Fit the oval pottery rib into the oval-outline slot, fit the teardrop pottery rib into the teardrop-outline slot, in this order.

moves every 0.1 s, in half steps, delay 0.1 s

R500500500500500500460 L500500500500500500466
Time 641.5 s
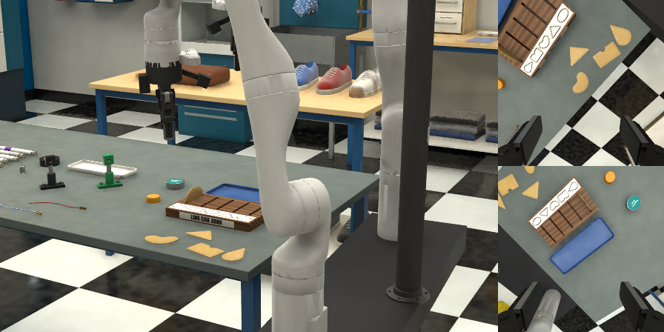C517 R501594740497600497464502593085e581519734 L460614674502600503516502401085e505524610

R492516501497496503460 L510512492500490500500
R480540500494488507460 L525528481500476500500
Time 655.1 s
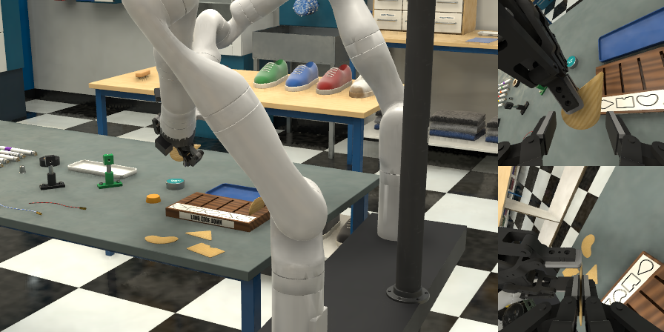C517 R464629708477574436489563577003e549530747 L463632701490562578573558463061e471533576

R502530532505488513500 L499472452496500500500
R504528529508482518500 L497484467493502499500e595458510
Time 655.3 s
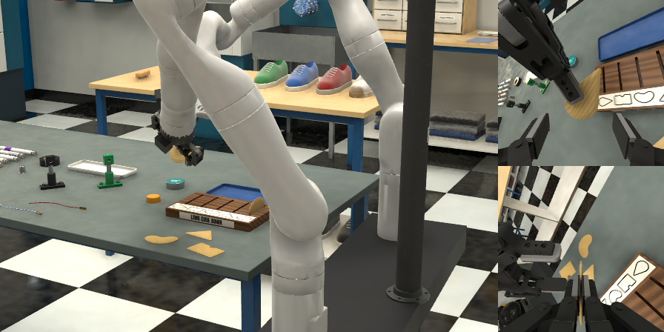C517 R465632711477574437484561577003e548531750 L463628696490563577572558462085e482528573

R505526526511478521500 L491492478491500499500e583466528
R508526525512478523500 L491494480491500499500e570476527
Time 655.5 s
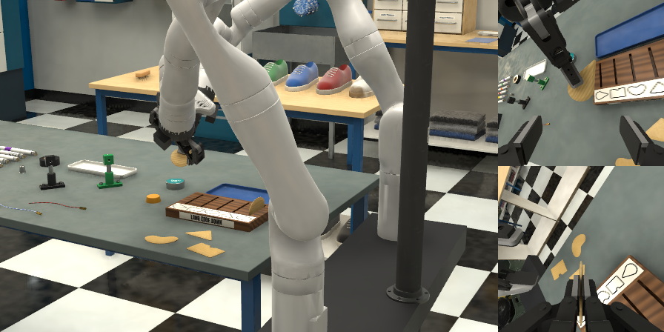C517 R465635714476574437473557578003e548531751 L462627693490565575572556460085e491524576

R506526524510478524500 L493496477490500498500e554482521
R506526524510476524500 L488494477491500499500e544488516
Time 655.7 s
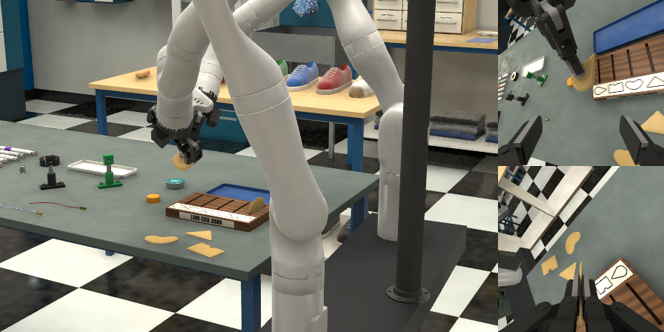C517 R466637716474575438461550577003e548532754 L461627690491568573573555458085e497522578

R506526526510476524500 L491496478491500499500e536490513
R508526525510478524500 L491498478490500498500e528494510
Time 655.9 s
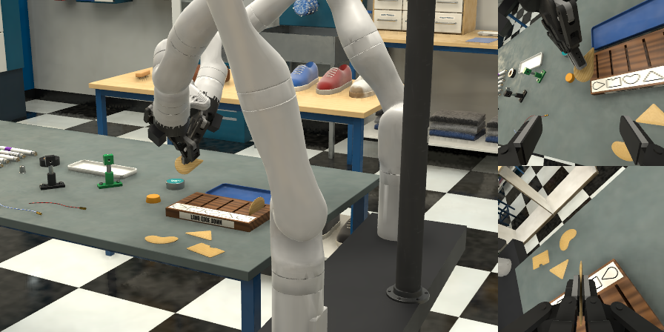C517 R467640719473575439449543575003e548532756 L460626688491570571573553457085e501521579

R508528525510478524500 L491498478490500498500e523494508
R506526526510476524500 L493496477491500499500
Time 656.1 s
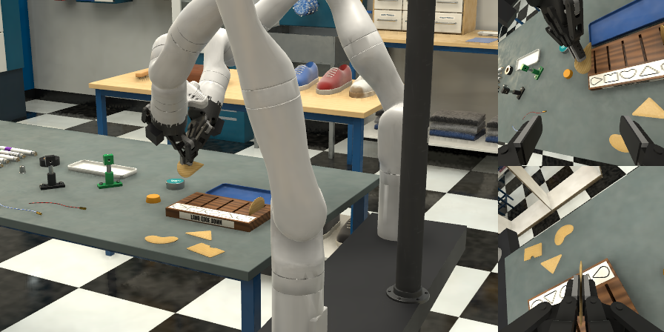C517 R467644722472574439439535571003e549533759 L459626685491573568573551455085e504521580

R507526523512476523500 L493496479491500499500
R506526524510478524500e500508520 L491498478490500498500
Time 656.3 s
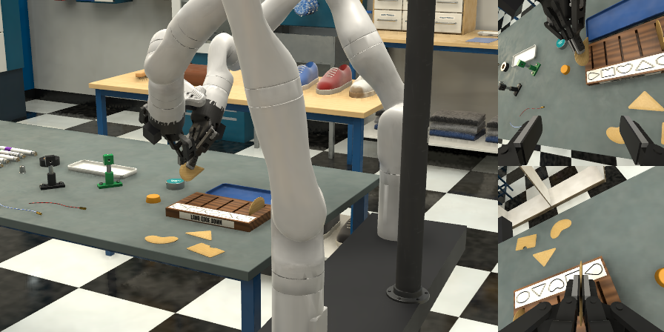C517 R468646725470574440430526567003e549534762 L458625683491575566573549453085e506520580

R507526521510478524500 L491498478490500498500
R505526522510478524500 L491496480491500499500
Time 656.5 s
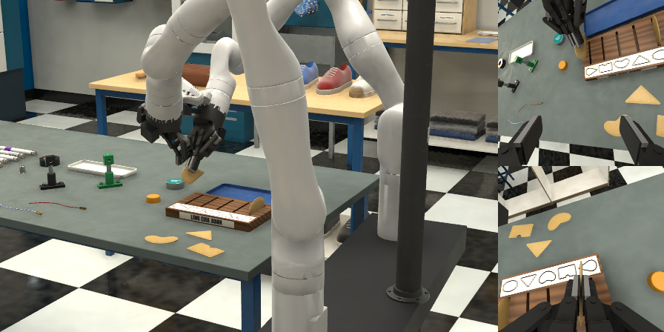C517 R469649727469574440422516561003e548535764 L457625680492577563574547452085e507520581

R505532513509480520500 L491496480491502499500
R503542507506484515500 L488496477491500499500
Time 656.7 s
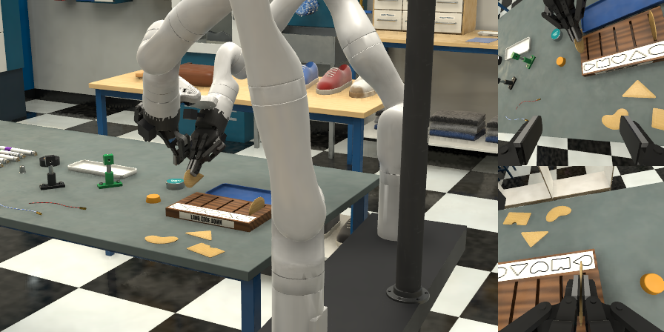C517 R469652729467573440416507554003e548537768 L457624678492579560574545450085e508520581

R500536506505490511500 L492498482493500499500
R502518504 L499500492
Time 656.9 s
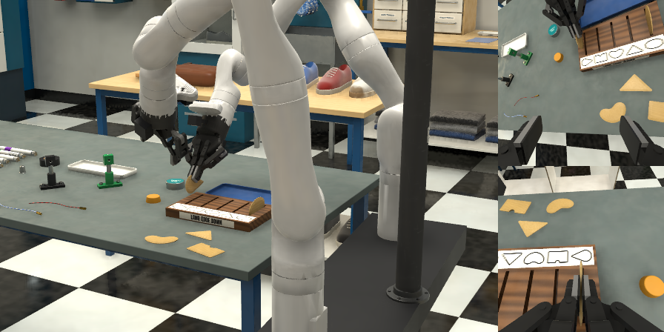C517 R470657730467573440413502550003e546539771 L455624675493581558574543449085e509520581

hold
hold
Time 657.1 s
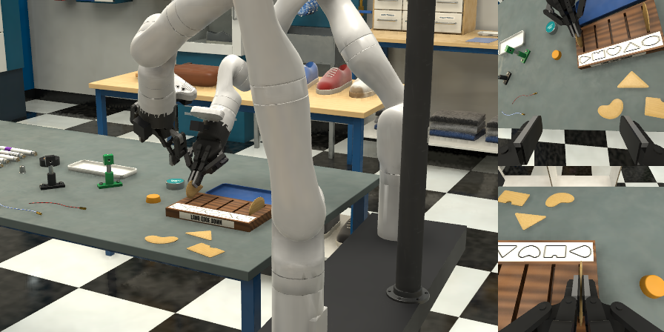C517 R470658730466572440413500549003e546539772 L455624675493582557574543448085e509520581

hold
R499506498
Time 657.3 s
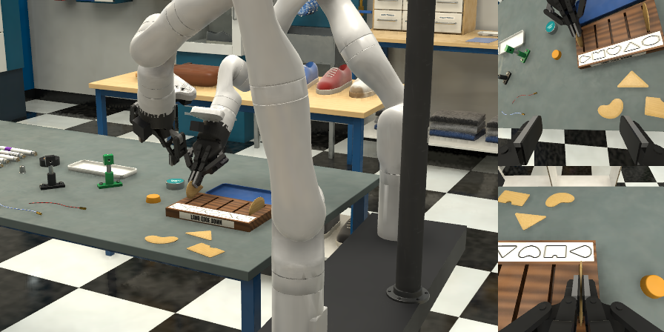C517 R470658730466573440413500549003e546539771 L455624675493582557574543448085e509520581

R499514498
R501518497
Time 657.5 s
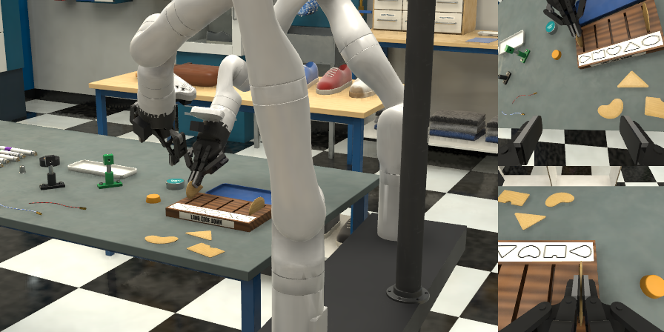C517 R470659730466573440413500549003e545540772 L455624675493582557574543448085e509520581

R500516500
R501514502
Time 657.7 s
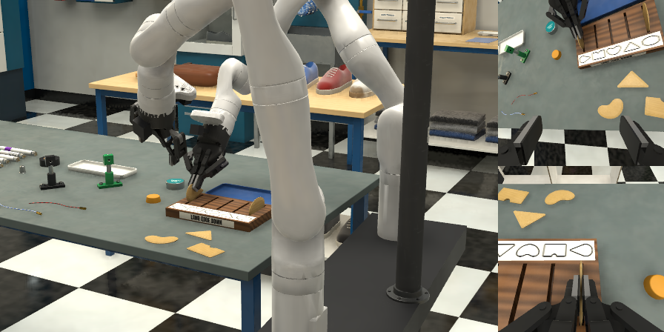C517 R470661730466573440413500549003e544541773 L455624675493582557574543448085e509520581

R501514502
R500510500
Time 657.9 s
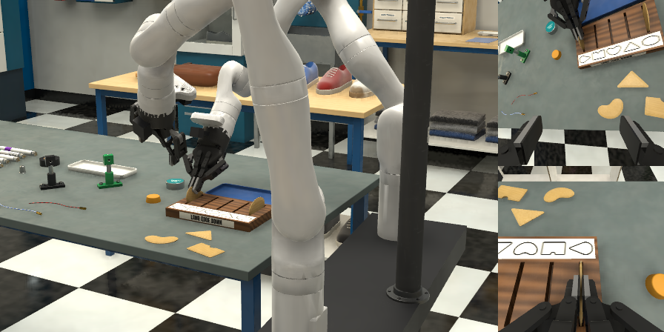C517 R470663730466573440413500549003e543542774 L455624675493582557574543448085e509520581

hold
R500502500502500499500
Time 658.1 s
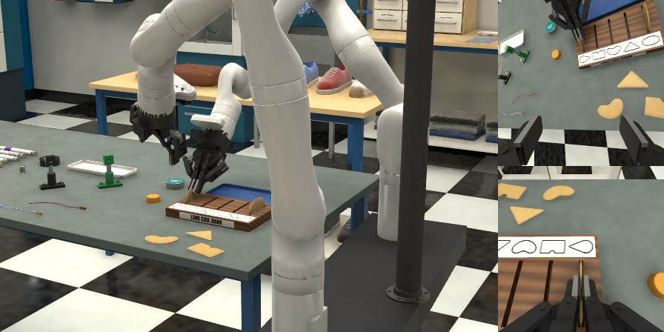C517 R470663730466572440413500549003e543542774 L455624675493582557574543448085e509520581

hold
hold
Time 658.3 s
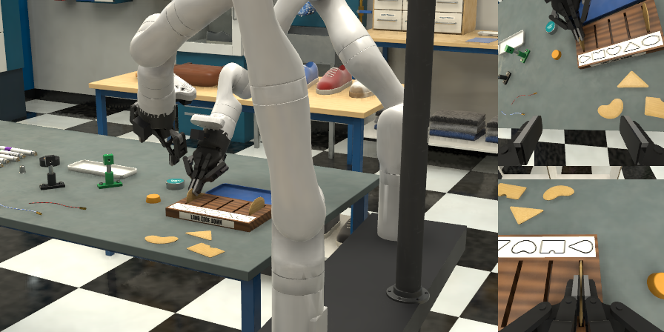C517 R470663730466573440413500549003e543542774 L455624675493582557574543448085e509520581

R500502500500500500512
hold
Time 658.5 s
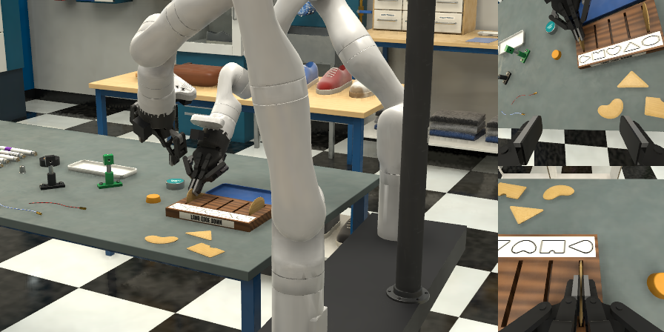C517 R470663730466573440413500549003e543542774 L455624675493582557574543448085e509520581

hold
hold
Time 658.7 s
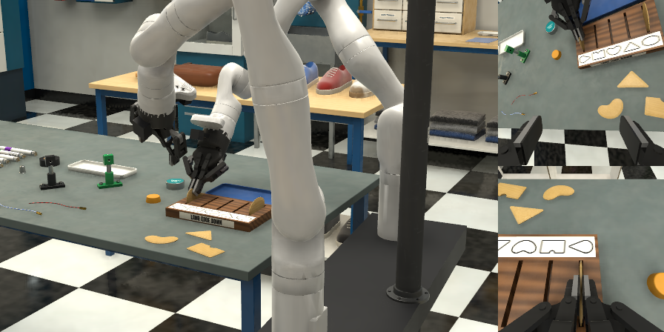C517 R470664730466573440413500549014e543542774 L455624675493582557574543448085e509520581

R500500500
hold
